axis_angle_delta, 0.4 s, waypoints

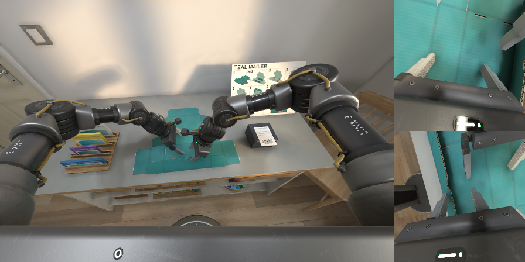R 449 22 66, 1 39 -92, 99 11 6, 52. L 536 82 18, 5 -53 -85, -100 -9 0, 110. Base. Head 0 53. Camera 121 0 664, 61 0 -79, 0 -100 0

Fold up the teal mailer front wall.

right position: 2.6 0.3 -3.1; rotation: -0.18 -0.79 -0.58 0.4; gripper: 5.2
left position: 0.0 0.0 -0.9; rotation: 0.96 0.11 -0.26 0.5; gripper: 11.0
base: 0.0 0.0 0.0
